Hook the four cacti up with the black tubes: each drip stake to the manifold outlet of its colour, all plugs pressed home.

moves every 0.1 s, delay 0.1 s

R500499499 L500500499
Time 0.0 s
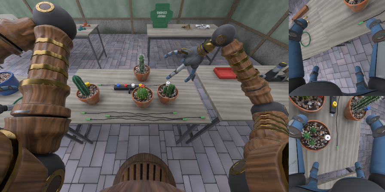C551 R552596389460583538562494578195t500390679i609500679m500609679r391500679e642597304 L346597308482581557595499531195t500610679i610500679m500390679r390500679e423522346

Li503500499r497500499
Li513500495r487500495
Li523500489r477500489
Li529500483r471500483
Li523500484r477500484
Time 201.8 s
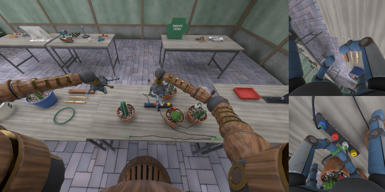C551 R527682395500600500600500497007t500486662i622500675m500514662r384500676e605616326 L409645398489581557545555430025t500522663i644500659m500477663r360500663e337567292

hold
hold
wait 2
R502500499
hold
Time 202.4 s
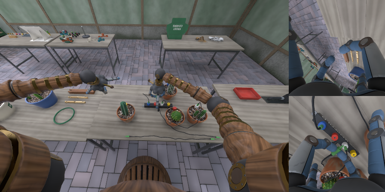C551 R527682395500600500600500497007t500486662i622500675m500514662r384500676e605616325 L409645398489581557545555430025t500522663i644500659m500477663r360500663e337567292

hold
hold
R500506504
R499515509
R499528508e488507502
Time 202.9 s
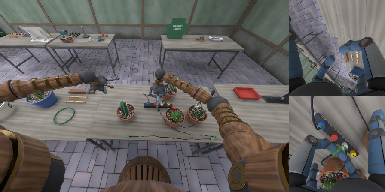C551 R527685397500600500600500497007t500486662i622500675m500514662r384500676e603617326 L409645398489581557545555430025t500522663i644500659m500477663r360500663e337567293

R500538505e488511499
R501536502e490512497
R501528500e492511497
R501520499e494508498
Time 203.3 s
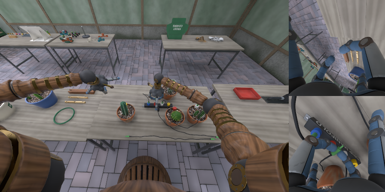C551 R526699399500600500600500497007t500486662i622500675m500514662r384500676e600621325 L409645398489581557545555430025t500522663i644500659m500477663r360500663e337567292

R501513499
R501509499
R501508500
R501507499
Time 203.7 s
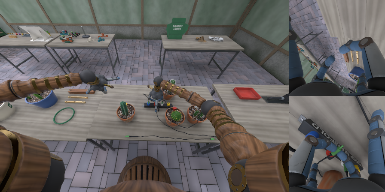C551 R526705400500600500600500497007t500487662i622500675m500514662r384500676e598623324 L409645398489581557545555430025t500522663i644500659m500477663r360500663e337566292

R501508498
R501507497
R500504496
hold
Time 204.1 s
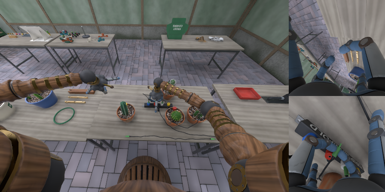C551 R526708400500600500600500497007t500486662i622500675m502514662r384500676e598624323 L409645398489581557545555430025t500522663i644500659m500477663r360500663e337567292

hold
hold
R501500498
hold
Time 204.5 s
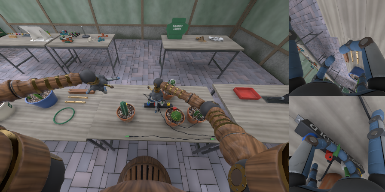C551 R526708399500600500600500497008t500486662i622500675m502514662r384500676e598625323 L409645398489581557545555430025t500522663i644500659m500477663r360500663e337567292

hold
hold
hold
Rt500511492i508500495m498484488r498500500
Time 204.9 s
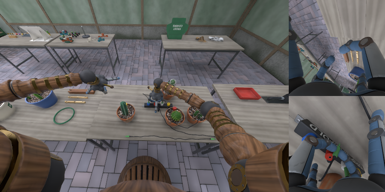C551 R526709399500600500600500497008t500486662i622500675m502514662r384500676e598625323 L409645398489581557545555430025t500522663i644500659m500477663r360500663e337567292

Rt500516487m498476480r497500499
Rt500517485m498474477r499500500
Ri504500497r501500501
R500498498r502500501
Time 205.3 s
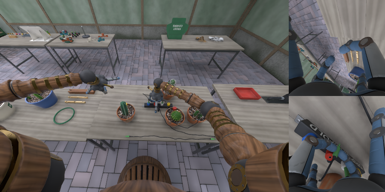C551 R526709399500600500600500497007t500487662i627500673m502514662r382500676e598625323 L409645398489581557545555430025t500522663i644500659m500477663r360500663e337567292

R500495499
R500488500
R501477501e502489506
R501466501e504484508
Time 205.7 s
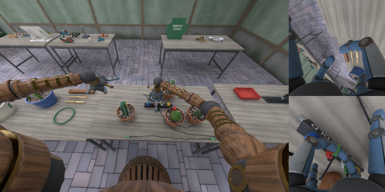C551 R526704400500600500600500497007t500487662i624500674m502514662r384500677e599623324 L409645398489581557545555430025t500522663i644500659m500477663r360500663e337567292

R501457500e505482509
R502450499e506480510
R502448498499498500500e505478511
R502449497500496499500e505478510
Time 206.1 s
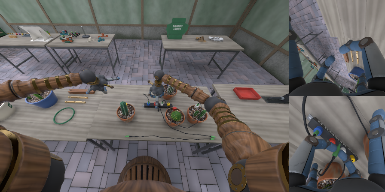C551 R526683400500600501600500498007t500487662i624500674m502514662r384500677e603614327 L409645398489581557545555430025t500522663i644500659m500477663r360500663e337567292

R503453495501493498500e506479508
R504462492501488498500e507479507
R504475489500482497500
R503486486499478495500
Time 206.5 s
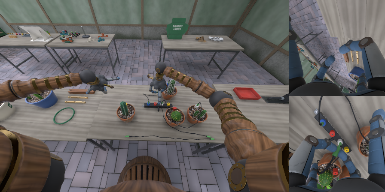C551 R528667397503600503599497516007t500487662i624500674m502514662r384500677e607606330 L409645398489581557545555430025t500522663i644500659m500477663r360500663e337567292

R500495484496475494500
R498500485492474493500
R497506487489475493500e482485515
R498514492486478493500e477477519
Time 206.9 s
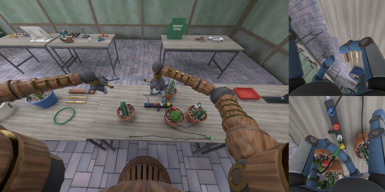C551 R527667391513599496584491553007t500487662i624500674m502514662r384500677e604601334 L409645398489581557545555430025t500522663i644500659m500477663r360500663e337567293

R500524499484484494500e469481520
R500534504485489494500e461497516
R501544504489493496500e463513509
R501547502493495498500e470519503
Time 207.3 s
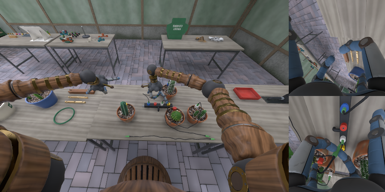C551 R527682391523595478572499569007t500487662i624500674m502514662r384500677e590598340 L409645398489581557545555430025t500522663i644500659m500477663r360500663e338567292

R501544501497496499500e476519500
R501537499499498499500e481516499
R501525498
R501513498
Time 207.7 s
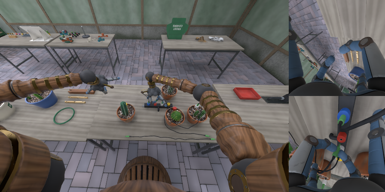C551 R527698391526593474570501572007t500487662i624500674m502514662r384500677e583605339 L409645397489581557545555430025t500522663i644500659m500477663r360500663e337566292

R501504499
hold
hold
R501500499500500500500
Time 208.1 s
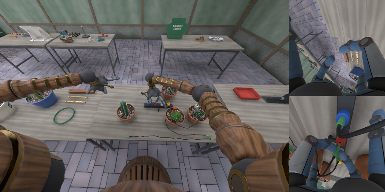C551 R527699391526593475570500572007t500487662i624500674m502514662r384500677e583605339 L409645398489581557545555430025t500522663i644500659m500477663r360500663e337567292

R500502499499500499500
R500502498
R501502499
R501502499
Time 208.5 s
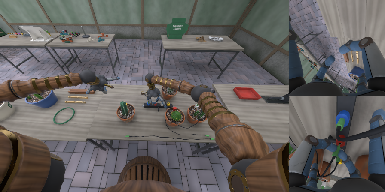C551 R527700391527593474570500572007t500487662i624500674m502514662r384500677e581606339 L409645398489581557545555430025t500522663i644500659m500477663r360500663e337567292

R500503499
R500503500
R499502500
hold
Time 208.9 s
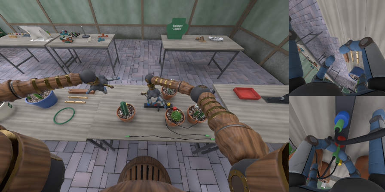C551 R527702392527593474570500572007t500487662i623500674m500514662r384500677e580607339 L409645398489581557545555430025t500522663i644500659m500477663r360500663e337567293

R500501500
hold
hold
hold
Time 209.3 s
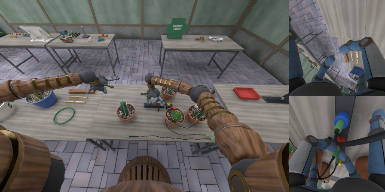C551 R527702392527593474569500572007t500487661i623500674m499514662r384500677e580607339 L409645398489581557545555430025t500522663i644500659m500477663r360500663e337567293

hold
R500502500
R499504500
R500505500
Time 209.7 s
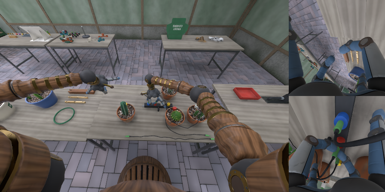C551 R527702392527593474570500572007t500487661i623500674m498514662r384500677e579607340 L409645398489581557545555430025t500522663i644500659m500477663r360500663e337567293

R500506500
R501507499
R502506498
R502504498
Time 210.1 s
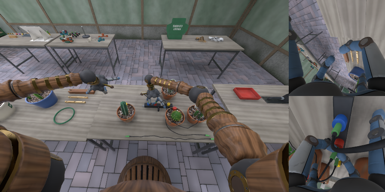C551 R526704392527593474569500572004t500489659i623500674m497513660r384500677e579608339 L409645398489581557545555430025t500522663i644500659m500477663r360500663e338567293

Rt500514489m503475479r501500500
R502499498
R502497498
hold
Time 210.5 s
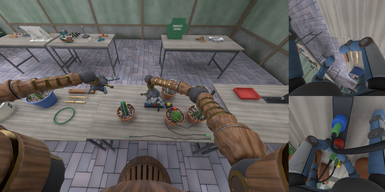C551 R526704392526593474569500572003t500489659i623500674m497512661r385500677e579608339 L409645398489581557545555430025t500522663i644500659m500477663r360500663e337567292

hold
Rt500512492i505500497m503479483r501500501
Rt500511492m503480484
Rt500514489m503476479
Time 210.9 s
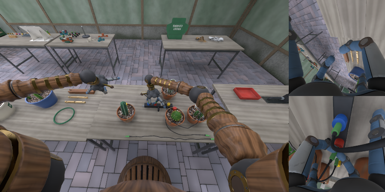C551 R526703392527593474570500572004t500489660i626500673m497512661r385500677e579607339 L409645398489581557545555430025t500522663i644500659m500477663r360500663e337566292

R501499499t500515488m503475478r499500500
R501498499
R501494499500500501500t500514489m503477480r500500499
R501489499t500510493i499500500m503481485r503500501
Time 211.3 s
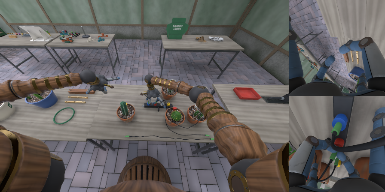C551 R526702392526593474570500572003t500489660i628500672m497513661r385500677e579607339 L409645398489581557545555430025t500522663i644500659m500477663r360500663e337566292

R501487499t500507496i498500501m503486490r505500502
R500487499t500506496i500501500m503488491r502500501e498492504
R500492498i504500497r499500500
Ri506500496m502487491
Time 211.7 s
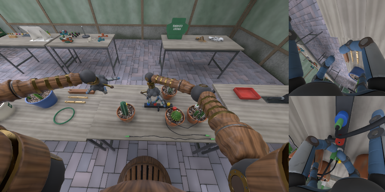C551 R526698392526593474570501572004t500488661i624500674m498513662r388500679e581604340 L409645398489581557545555430025t500522663i644500659m500477663r360500663e337567292

hold
Rr498500499
R501499499
hold
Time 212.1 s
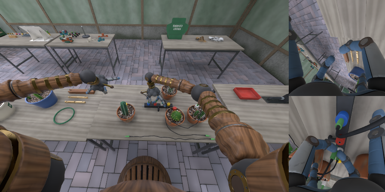C551 R526698392526593474570501572004t500488661i623500675m498513662r385500678e581605340 L409645398489581557545555430025t500522663i644500659m500477663r360500663e337566292

hold
R501502500
R500507502500499499500
R500509501
R500508500
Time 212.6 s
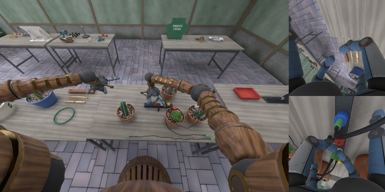C551 R526700393527593474569500572004t500488661i623500675m498513662r385500677e578606340 L409645398489581557545555430025t500522663i644500659m500477663r360500663e337566292

R501507499
R500505498
R500503499
R500502499
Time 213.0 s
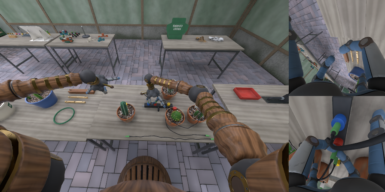C551 R526703393527593474569500572004t500488661i623500675m498513662r385500677e577607340 L409645398489581557545555430025t500522663i644500659m500477663r360500663e337566292

Rm501492494
R501500499t500504498i506500496m500493495
Rt500499504i523500483m500502504r469500480
Rt500500504m500500504
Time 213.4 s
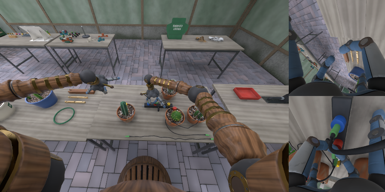C551 R526704393527593474569500572000t500492659i624500674m500507659r384500677e577607340 L409645398489581557545555430025t500522663i644500659m500477663r360500663e337566292

Rt500502503m500499503
Rt500502499i508500493m500496498r492500494
Rt500510492i499500500m500485487r502500502
Rt500516486i495500504m500475477r507500506
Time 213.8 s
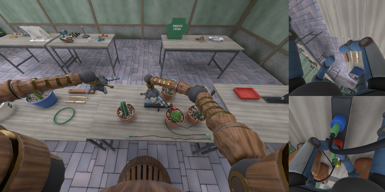C551 R526703393527593474569500572000t500492663i644500659m500508663r354500658e577607340 L409645398489581557545555430025t500522663i644500659m500477663r360500663e337566292

Rt500518484i492500506m500474474r510500508
Rt500517485i494500505m501474476r509500507
R500500499i496500503r508500506
R500502498500501500500t500515486i497500502m501476477r508500505
